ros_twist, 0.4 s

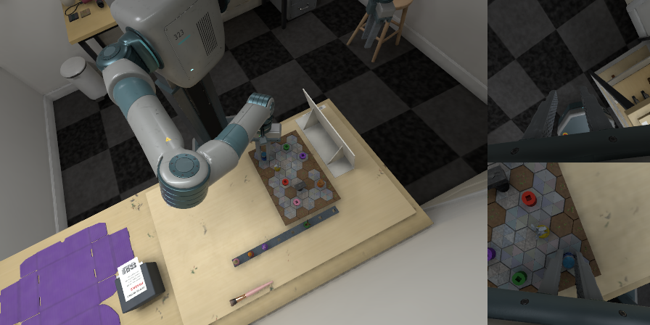R 465 -105 890, 12 -17 -98, -83 -55 0, 21. L 519 538 977, 1 -1 -100, 64 -77 1, 42. Base. Camera 720 -365 1700, -34 22 -91, 77 63 -14

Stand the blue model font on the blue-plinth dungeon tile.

right_twist: {linear: {x: -0.001, y: 0.000, z: 0.001}, angular: {x: 0.00, y: 0.00, z: 0.00}}
right_gripper: {position: 0.031}
left_twist: {linear: {x: 0.000, y: 0.000, z: 0.000}, angular: {x: 0.00, y: 0.00, z: 0.00}}
left_gripper: {position: 0.042}
cmd_vel: {linear: {x: 0.000, y: 0.000}, angular: {z: 0.000}}
